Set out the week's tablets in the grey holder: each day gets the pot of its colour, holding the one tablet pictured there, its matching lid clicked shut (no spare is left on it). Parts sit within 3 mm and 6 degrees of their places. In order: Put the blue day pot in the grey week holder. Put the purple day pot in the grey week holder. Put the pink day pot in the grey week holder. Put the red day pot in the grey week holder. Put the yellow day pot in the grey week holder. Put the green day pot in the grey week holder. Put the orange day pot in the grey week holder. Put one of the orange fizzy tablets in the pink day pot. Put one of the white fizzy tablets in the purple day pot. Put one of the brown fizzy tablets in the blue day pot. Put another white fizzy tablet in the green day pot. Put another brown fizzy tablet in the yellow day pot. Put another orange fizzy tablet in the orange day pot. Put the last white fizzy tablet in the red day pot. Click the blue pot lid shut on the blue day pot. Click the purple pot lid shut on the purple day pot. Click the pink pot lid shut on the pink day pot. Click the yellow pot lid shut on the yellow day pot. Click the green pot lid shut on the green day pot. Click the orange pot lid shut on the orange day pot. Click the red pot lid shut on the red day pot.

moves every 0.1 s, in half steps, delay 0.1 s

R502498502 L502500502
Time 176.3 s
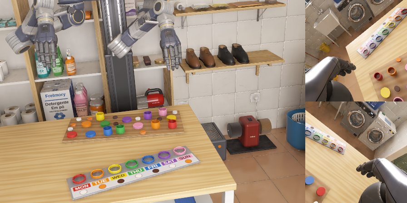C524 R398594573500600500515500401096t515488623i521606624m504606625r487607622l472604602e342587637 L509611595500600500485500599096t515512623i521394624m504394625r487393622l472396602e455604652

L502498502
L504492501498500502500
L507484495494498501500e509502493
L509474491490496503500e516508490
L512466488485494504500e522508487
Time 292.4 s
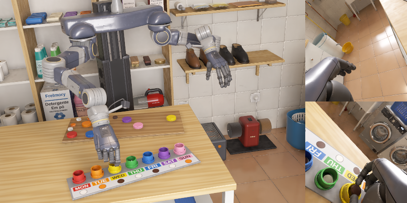C524 R457666496500600500538500407012t517527607i518563608m507545563r490542556l478542551e394605578 L564647625500600500453500588096t515512623i521394624m504394625r487393622l472396602e574626718

R509464517500506500500t498489500i498513499m500499505r500500503l501498502e502470500
R517462530500510500500t497485509i497520508m500498507r500499504l500499503
R528472545500514500500t499483515i498520516m500498508r500498507l500498506
R535486553500514500500t500487515i499512514m500500506r500500504l500500504
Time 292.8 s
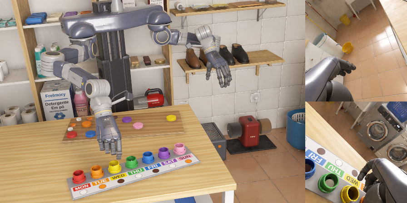C524 R460659500500600500532500405033t515513612i516580614m507543569r490542559l478540554e394599579 L564647625500600500453500588096t515512623i521394624m504394625r487393622l472396602e574626718

R537494554500512500500t503493508i500506507r500500503l500500502
R534500549500512500500t501499503i500502502m500501502r500500502l500500502e516478499
R525506538500510500500t500500501
R514512525t500499500r500500502
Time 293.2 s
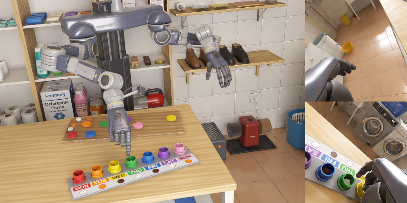C524 R468658511500600499523500403048t517504624i515590625m507544573r490541564l478540558e395594579 L564647625500600500453500588096t515512623i521394624m504394625r487393622l472396602e574626718

R505508512500502500500t499499500r500500502l501500501
Rr500499501
R500498502r500499501
Rt499500500l500499501
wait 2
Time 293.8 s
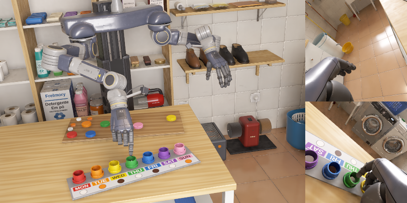C524 R469660513500600500521500402049t515503624i515590625m507544574r490540566l479539559e396593579 L564647625500600500453500588096t515512623i521394624m504394625r487393622l472396602e574626718

R496518502
R496538504
R496536504
R498524502
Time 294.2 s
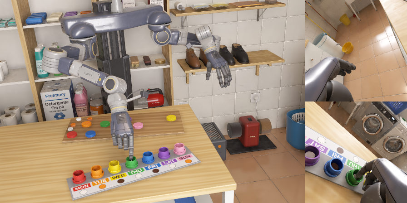C524 R469665513500600500521500402049t515503624i515590625m507544574r490540566l478539560e396595578 L564647625500600500453500588096t515512623i521394624m504394625r487393622l472396602e574626718

R502512500
R506502499
R504494500
R502484500
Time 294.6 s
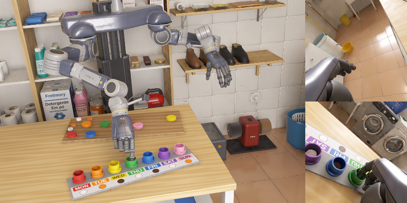C524 R470667513500600499521499402049t515503624i515590625m507544574r490540566l478539560e397597578 L564647625500600500453500588096t515512623i521394624m504394625r487393622l472396602e574626718

R498466500e502480502
R498454502e500474504
R498466504e502482502
hold
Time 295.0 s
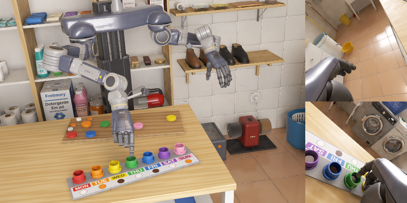C524 R470660513500600499521500402049t515503624i515590625m507544574r490540566l478539560e397594579 L564647625500600500453500588096t515512623i521394624m504394625r487393622l472396602e574626718

hold
hold
hold
R485498515500510498500t500501499i500497496
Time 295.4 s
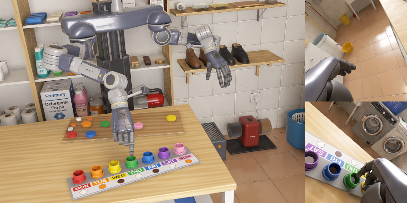C524 R470660513500600500521500402049t515503624i515590625m507544574r490540566l478539560e397593579 L564647625500600500453500588096t515512623i521394624m504394625r487393622l472396602e574626718

R471498530500518498500t501507493i501488482
R458500542500522500500t501512485i501489483
R447502556500526500500t501510484i501492488e467478513
R434506568500528500500t500505490e450488518
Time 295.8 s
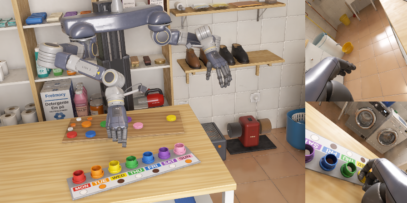C524 R463660520501600500508500400032t516514614i516578609m507544574r490540566l478539560e392591580 L564647625500600500453500588096t515512623i521394624m504394625r487393622l472396602e574626718

R425508578502530500500t499500499i500497499r500500499l500500499e438508521
R422508581502530500500t500501498i500499500r499500500l501500500e434528522
R422508581502530500500t500501500i500499500r500501500
R422510581500530500500t500504499i500497500m500500499r500501498l500501499
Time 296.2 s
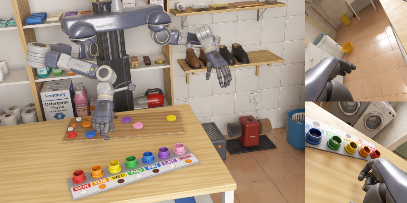C524 R448661536501600500485500401028t516516608i516575607m507544574r490540566l479539560e379591585 L564647625500600500453500588096t515512623i521394624m504394625r487393622l472396602e574626718

R422510581502530502500t500499500i500500501m499500501r501500500l500501500
R420510583502530502500t500503498i500498499m499500500r500500499l500500499e453492534
R420510581502530500500t501500499i500502500m500500501r500500501l500500501e454488538
R420512581502530500500t500501499e452496540
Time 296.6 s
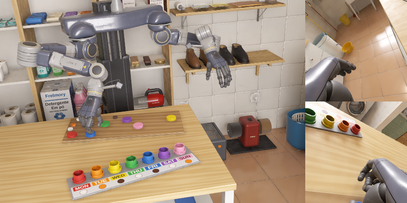C524 R431664554500600499463499407025t516518607i517573607m506544574r490540565l479539559e367591592 L564647625500600500453500588096t515512623i521394624m504394625r487393622l472396602e574626718

R422512581502530502500r500500501e456502538
R422512583502530502500e458502542
R424514582502530500500e462488547
R431512570502530500500e470484542
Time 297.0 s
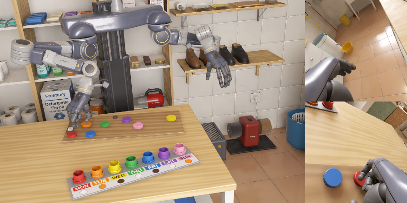C524 R414666571500600499443500418026t516519606i516575607m506544574r490540566l478539560e357591602 L564647625500600500453500588096t515512623i521394624m504394625r487393622l472396602e574626717

R443512559502528500500e477496534
R458514546500524500500e482506522
R469512533500520502500
R482506517502512502500
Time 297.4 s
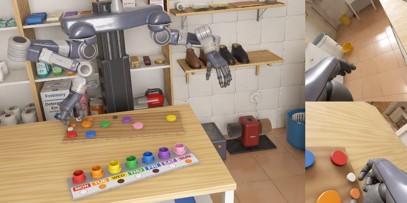C524 R403669583501600499428500430026t516519606i516575607m506544574r490540566l478539560e351589610 L564647625500600500453500588096t515512623i521394624m504394625r487393622l472396602e574626717

R495502506
hold
hold
R500514502t500504500i500496500
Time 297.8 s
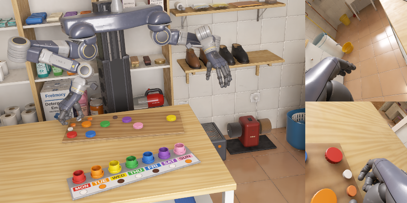C524 R401670584500600500426500433026t516519606i516575607m506544574r490540566l478539560e350590610 L564647625500600500453500588096t515512623i521394624m504394625r487393622l472396602e574626717

R500526500t501512500i501488500
R502524500
R500512500i501489500
R500504502t501505500i501495500
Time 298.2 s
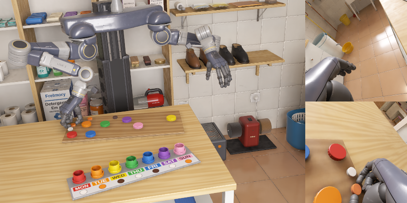C524 R402674584500600500426500433010t517529606i518564607m506544574r490540566l478539560e351593609 L564647625500600500453500588096t515512623i521394624m504394625r487393622l472396602e574626717

Rt500498500i500501500
Rt500495499i500499499m500500499r500500499l501500499
R500502502t500498498i501496498m500500497r500500497l501500497
R500498502t500500499i501495498
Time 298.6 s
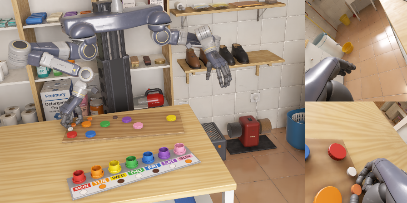C524 R402674584500600500426500433011t517527606i518563607m506544574r490540566l479539559e351594608 L564647625500600500453500588096t515512623i521394624m504394625r487393622l472396602e574626717

R500492502t501504499i501494498m500500497r500500497l501500497
R500476500500494500500t500505499i500495499m500500497r500500497l500500498
R503464494500488500500t500504499i500494499m500500497l500500498
R510458477498482500500i501493498m500500497r500500497l500500498e499460516
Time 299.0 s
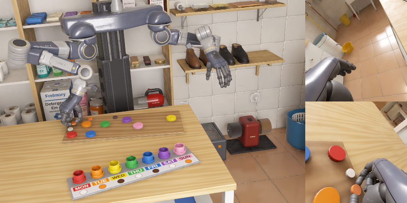C524 R402671584500600500428500431009t518529606i518561607m507544570r490540561l479540556e350592610 L564647625500600500453500588096t515512623i521394624m504394625r487393622l472396602e574626717

R520460456500476498500t500503498m500500497l500501498e499482512
R530470430500472500500m500500497r500500497l500501498e498510496
R536482413500470500500e510514479
R541490403500470500500m500500497r499501498l500501498e523506466
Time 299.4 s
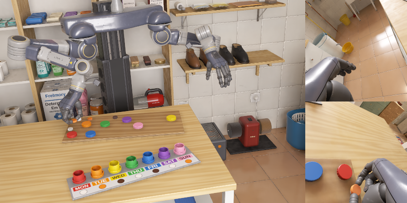C524 R407664572500600500442500419008t518529607i518561608m507544566r491540558l479540553e350589612 L564647625500600500453500588096t515512623i521394624m504394625r487393622l472396602e574626717

R543496399498470500500e530506460
R545498400498470498500e527510462
R543500401498470498500t499503498m500501499r500501499l500501499e529514462
R543500399498470500500e532514461
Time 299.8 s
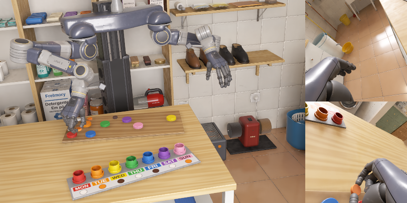C524 R417663550500600501462501408008t518529607i518561608m507544563r490541557l478541552e355590604 L564647625500600500453500588096t515512623i521394624m504394625r487393622l472396602e574626717

R543500399498468500500e538514459
R545500400498468500500r500502499e538516461
R543500399498470500500e546520458
R543498399498470500500e550522458
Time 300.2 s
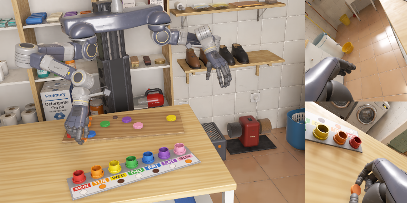C524 R426663527500600500485500401009t518529607i518561608m507545563r490543556l478542551e363593595 L564647625500600500453500588096t515512623i521394624m504394625r487393622l472396602e574626717

R545498400498470498500e554528459
R545500402498470498500e560530459
R541500405498470500500e568530460
R536500417498472500500
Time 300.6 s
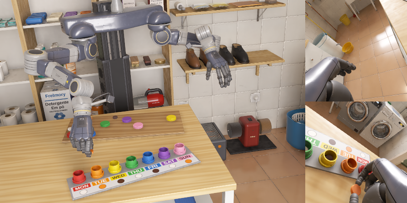C524 R436663505500600501507501400009t518529607i518561608m507545563r490543556l478542551e375598586 L564647625500600500453500588096t515512623i521394624m504394625r487393622l472396602e574626718

R530502430498474500500
R523508450498476500500
R515514469498480500500
R507508485498488500500
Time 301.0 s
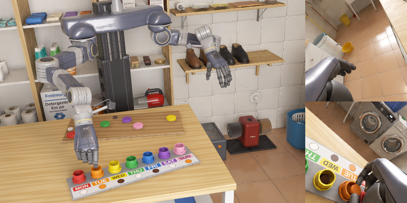C524 R442664491500600500526500403009t518529607i518561608m507545563r490543556l478542551e387605580 L564647625500600500453500588096t515512623i521394624m504394625r487393622l472396602e574626717

hold
hold
R498500504
hold
